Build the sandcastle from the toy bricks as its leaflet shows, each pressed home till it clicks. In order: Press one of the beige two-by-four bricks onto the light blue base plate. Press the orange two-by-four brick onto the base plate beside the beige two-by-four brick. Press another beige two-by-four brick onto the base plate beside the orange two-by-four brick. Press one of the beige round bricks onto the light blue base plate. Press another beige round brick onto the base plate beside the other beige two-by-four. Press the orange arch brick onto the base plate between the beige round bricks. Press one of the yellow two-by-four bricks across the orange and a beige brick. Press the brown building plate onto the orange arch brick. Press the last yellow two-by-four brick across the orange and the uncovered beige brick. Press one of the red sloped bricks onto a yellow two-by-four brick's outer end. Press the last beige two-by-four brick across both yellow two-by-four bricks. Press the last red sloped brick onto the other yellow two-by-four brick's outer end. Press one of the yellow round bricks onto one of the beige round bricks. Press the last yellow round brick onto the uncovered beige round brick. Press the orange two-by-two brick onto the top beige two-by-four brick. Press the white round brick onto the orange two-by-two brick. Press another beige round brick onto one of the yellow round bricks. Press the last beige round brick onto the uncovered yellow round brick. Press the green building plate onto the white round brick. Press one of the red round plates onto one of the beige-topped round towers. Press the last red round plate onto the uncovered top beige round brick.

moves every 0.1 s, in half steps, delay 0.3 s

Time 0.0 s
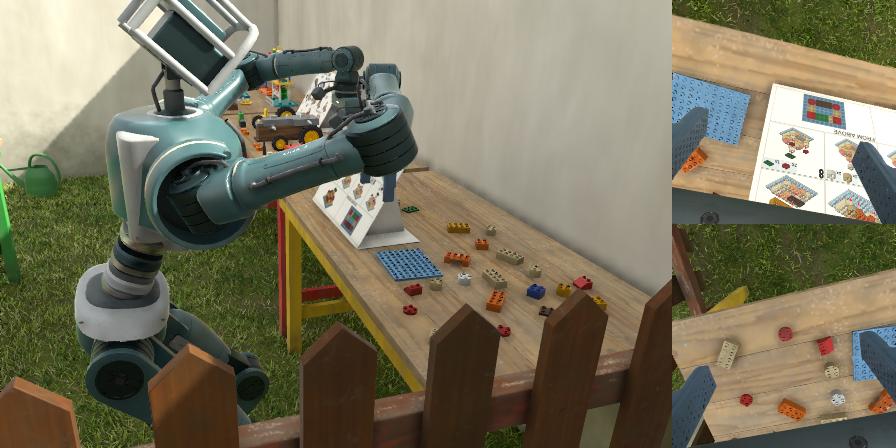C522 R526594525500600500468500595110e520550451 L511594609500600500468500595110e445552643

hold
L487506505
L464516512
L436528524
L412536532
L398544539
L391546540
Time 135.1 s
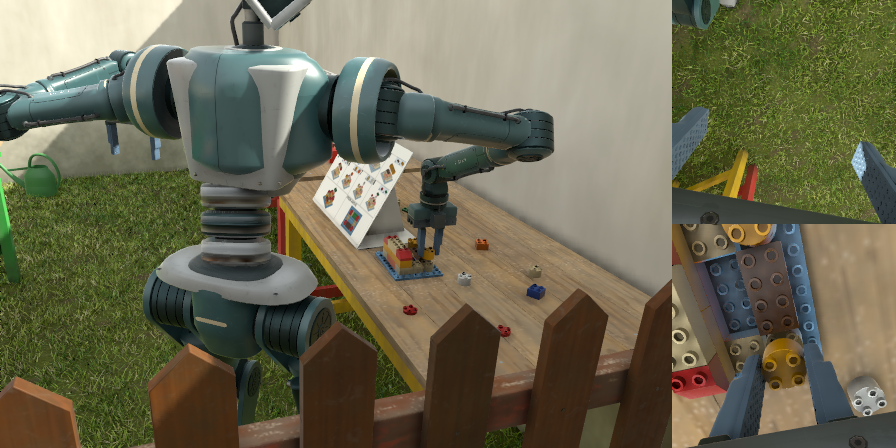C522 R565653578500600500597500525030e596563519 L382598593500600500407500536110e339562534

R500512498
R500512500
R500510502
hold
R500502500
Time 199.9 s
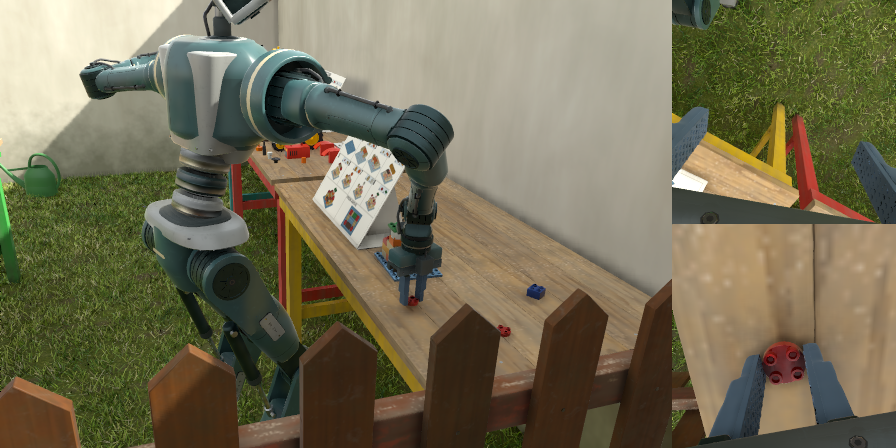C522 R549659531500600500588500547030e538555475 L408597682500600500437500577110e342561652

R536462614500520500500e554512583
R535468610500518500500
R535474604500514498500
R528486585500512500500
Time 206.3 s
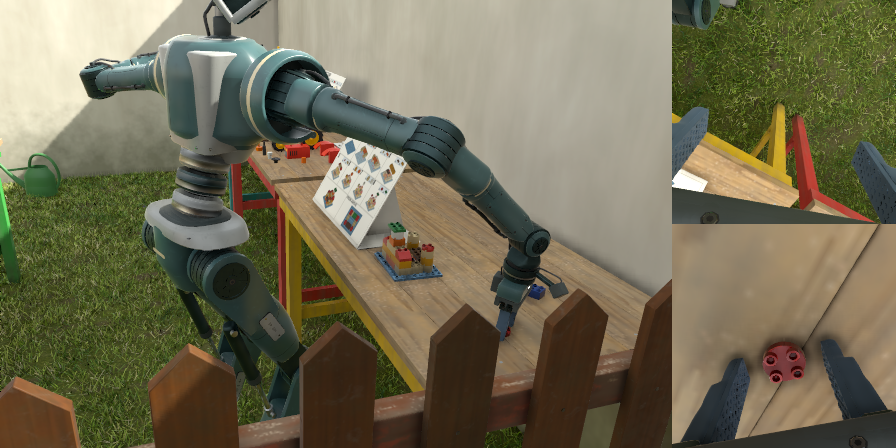C522 R594664507492600505447500415054e545561485 L408598682500600500437500577110e341561652

R500500500
hold
hold
hold
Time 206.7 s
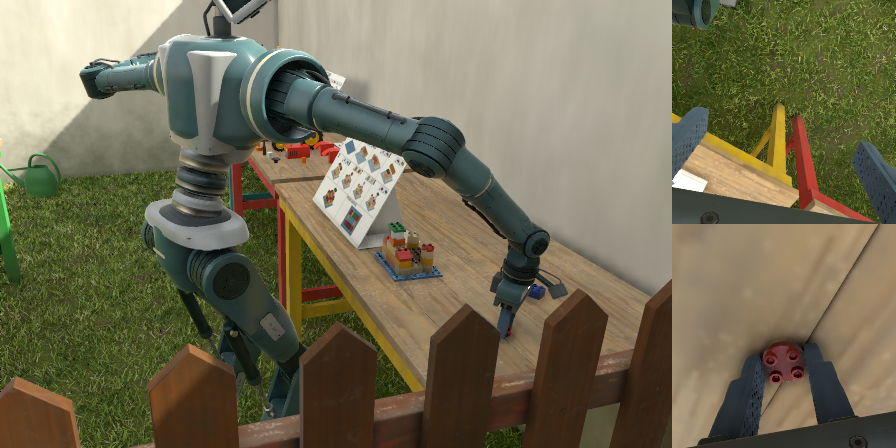C522 R594664507492600505447500415031e545561485 L408598682500600500437500577110e341561652

hold
Re496508496
hold
R500500500e490514492
Re490518492
hold
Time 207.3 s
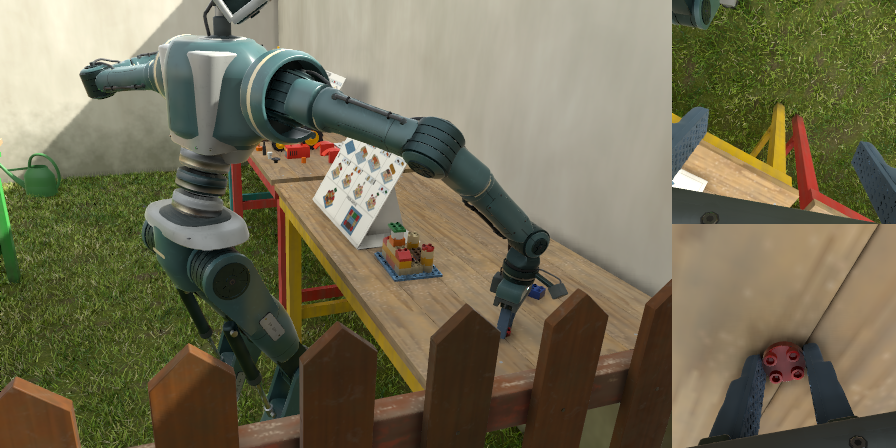C522 R594664507492600505447500415030e545562484 L408598682500600500437500577110e341561652

Re494514496
Re490518494
hold
Re490516494
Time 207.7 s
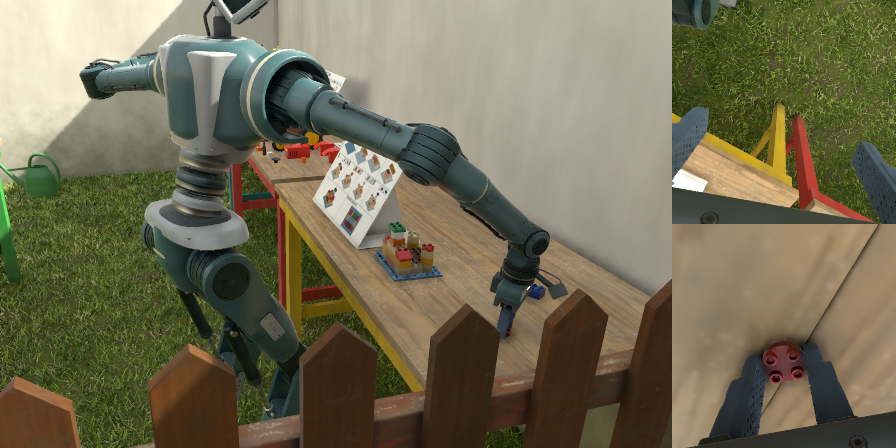C522 R594664507491600505447500415030e543564483 L408598682500600500437500577110e341561652

hold
R500500500e490520496
Re488520495
Re488522495
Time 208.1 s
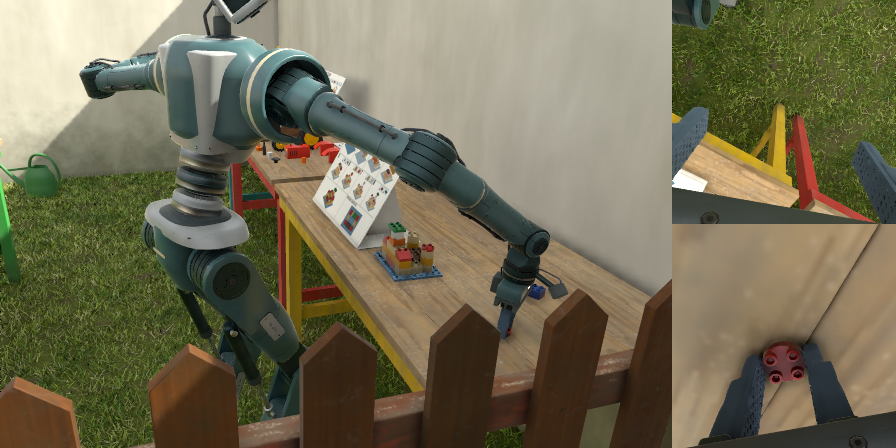C522 R594664507492600505447500415030e541567482 L408598682500600500437500577110e341561652

hold
hold
hold
R496474510500504500500
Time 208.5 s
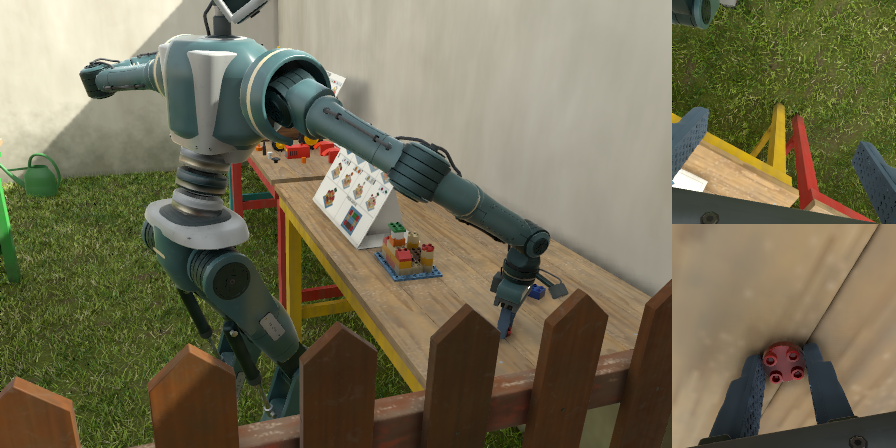C522 R594664507491600505447499415030e539571481 L408598682500600500437500577110e341561652

R489448525500508500500
R477436559500514500500
R463440592500520500500
R454452612500524500500
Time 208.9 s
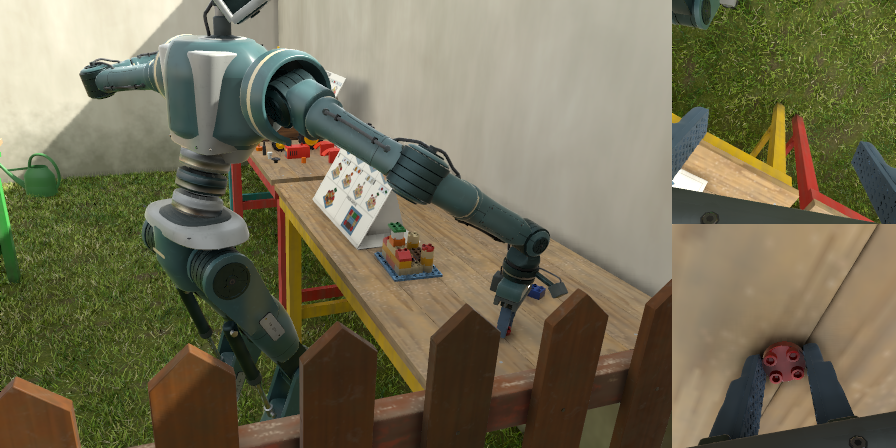C522 R594663508491600505446499416030e538570480 L408597682500600500437500577110e341561652

R452466618500528502500
R452476622502532502500
R452482622502532500500
R450486622500532500500
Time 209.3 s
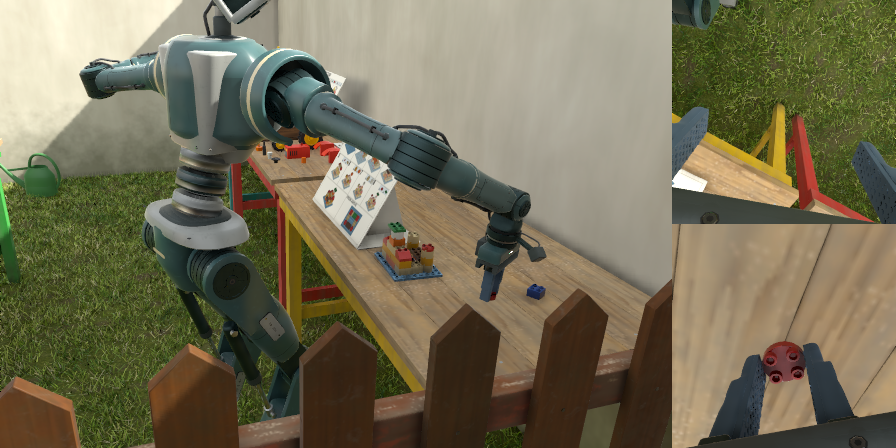C522 R587651525493600505436499423030e538565478 L408598682500600500437500577110e341561652

R450488622500534502500
R452488622502534502500
R452488622502534502500
R452490622502530500500
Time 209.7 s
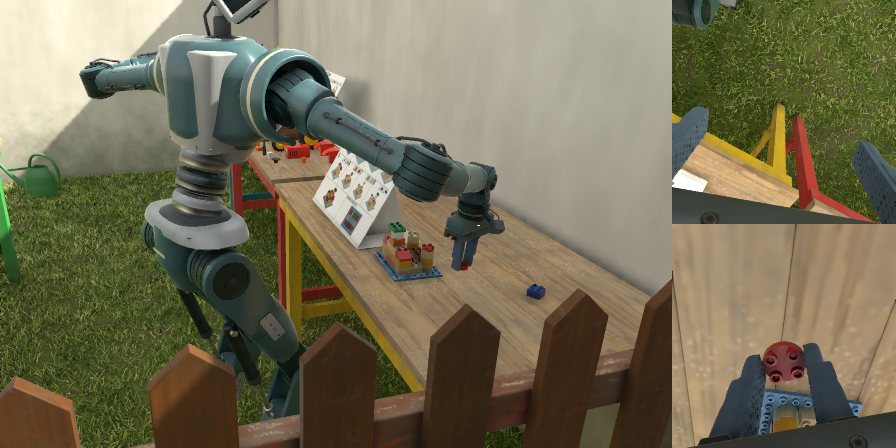C522 R577646550495600507420500440030e542573485 L408597682500600500437500577110e341561652

R452492622502528500500
R456498612502524500500
R463504596500518500500
R472512571500512500500
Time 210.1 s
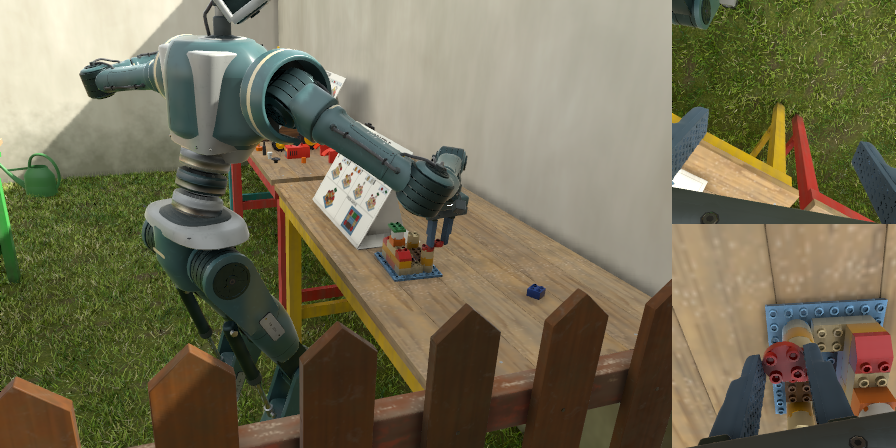C522 R567644576496600509408500460030e545585500 L408597682500600500437500577110e341561652

R482518547500508500500
R491514522
hold
R500500500
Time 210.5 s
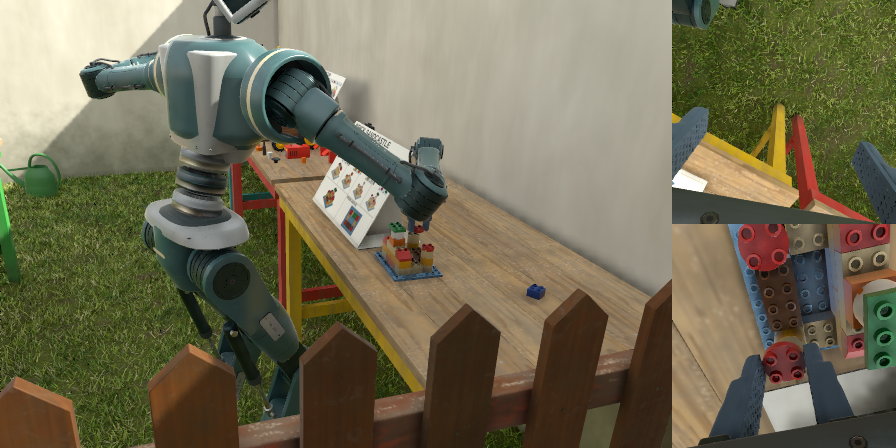C522 R559645597497600509404500473030e546593518 L408598682500600500437500577110e341561652

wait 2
R498502498
R498504498
R498504498
R500506500
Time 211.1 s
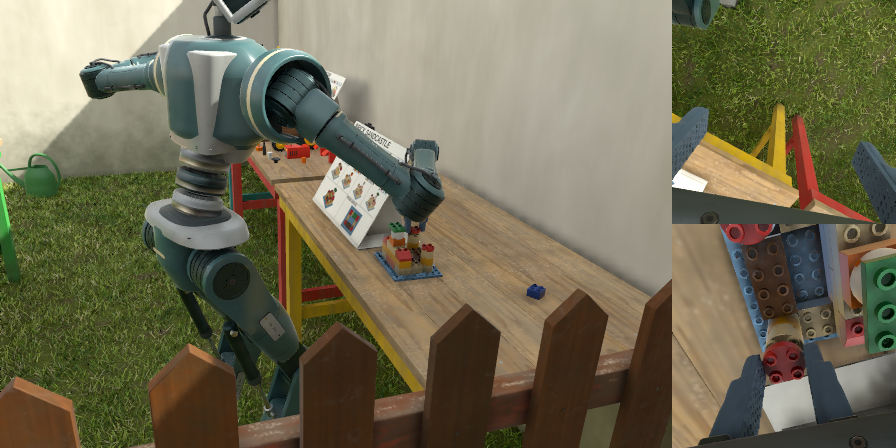C522 R558647599498600509403500475030e545595521 L408598682500600500437500577110e341561652

R500506500
R500506500
R498508500
R498514498
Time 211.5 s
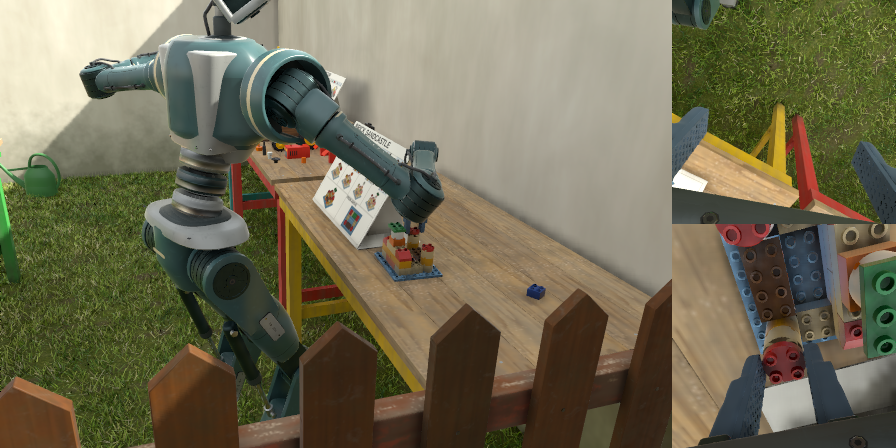C522 R558648599498600509403500475030e545595520 L408598682500600500437500577110e341561652

R498518498
R498522498
hold
hold
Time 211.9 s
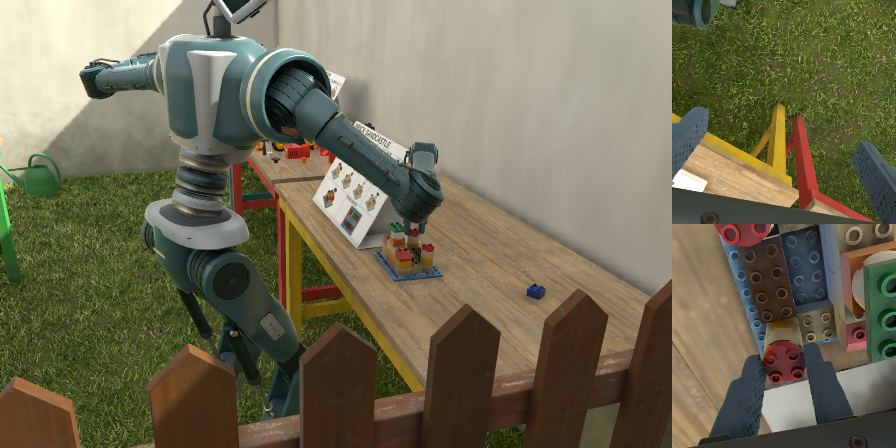C522 R558648599498600509403500475030e545595520 L408597682500600500437500577110e341561652

R498508498
R500502498
R500500498
hold
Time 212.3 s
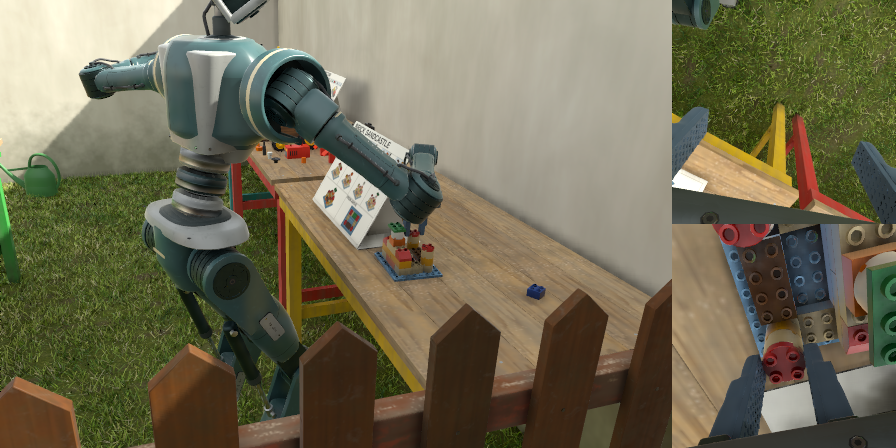C522 R558649599498599510403501475030e545596520 L408598682500600500437500577110e341561652

hold
R500500500500500502513
hold
hold
hold
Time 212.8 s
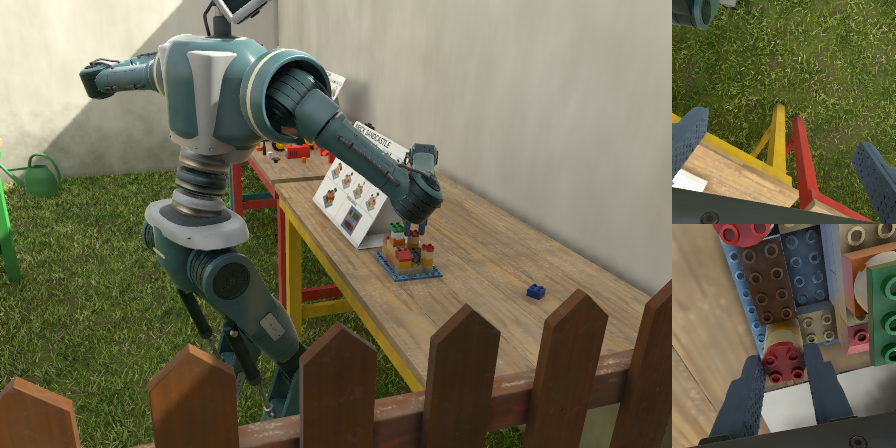C522 R558649599498600509403500475030e545596520 L408598682500600500437500577110e341561652

R500492500
R500466500
R500432498498500498527
R502396490496500498500
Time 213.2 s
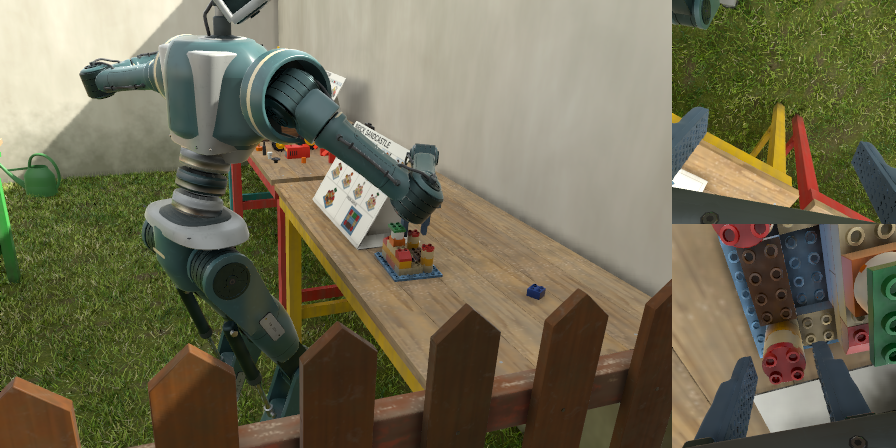C522 R558649599497600509403499475043e545596520 L408597682500600500437500577110e341561652

R507374478492500498500
R516372459490500500500
R523386439490500500500
R528420419492500498500e517440441
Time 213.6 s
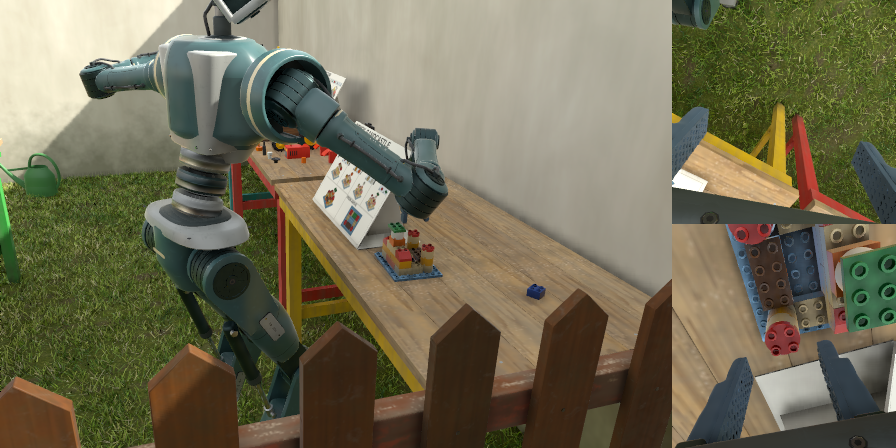C522 R558636598498600508403500475054e548592520 L408598682500600500437500577110e341561652

R530452411494500498500e508440422
R526480425496500500500e497458432
R517496449
R509502474498500500500
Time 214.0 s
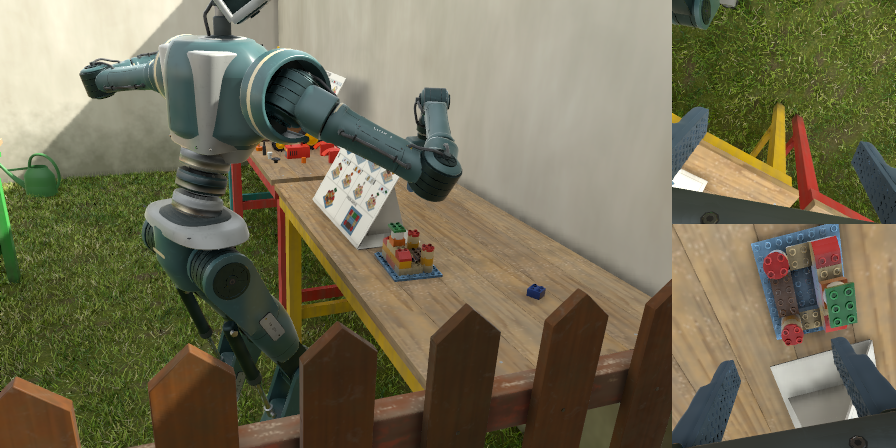C522 R562613587500600503403500475070e553580514 L408598682500600500437500577110e341561652

hold
R500500500
hold
hold
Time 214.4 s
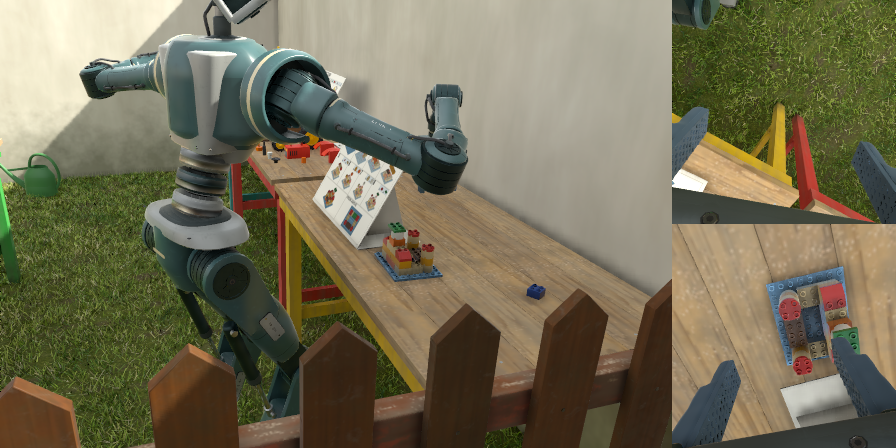C522 R566610575500600501403500475070e552574503 L408597682500600500437500577110e341561652

hold
hold
hold
hold
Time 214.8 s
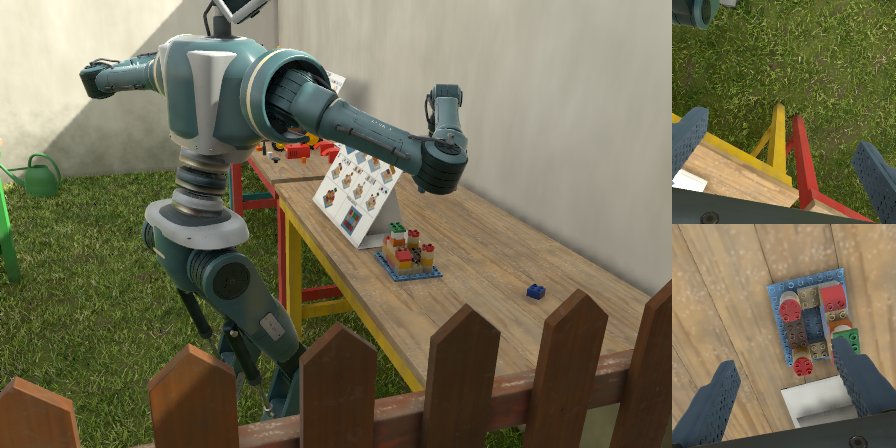C522 R566610575500600500403500475070e552574503 L408597682500600500437500577110e341561652

hold
hold
hold
hold
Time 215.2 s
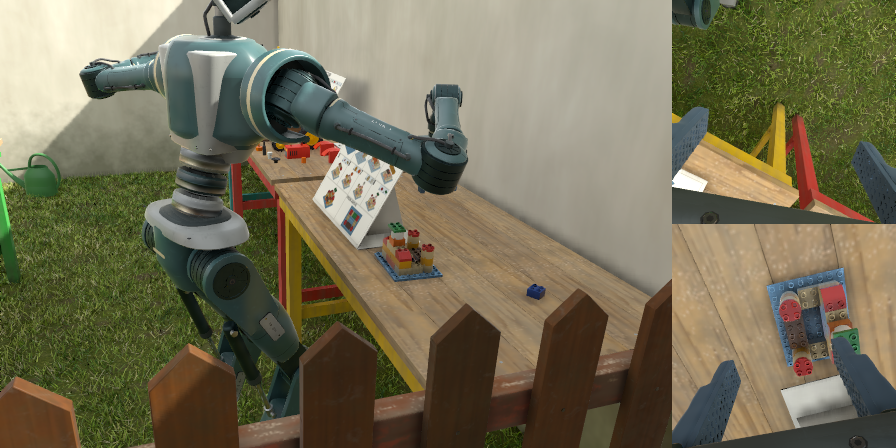C522 R566610575500600500403500475070e552574504 L408598682500600500437500577110e341561652

done
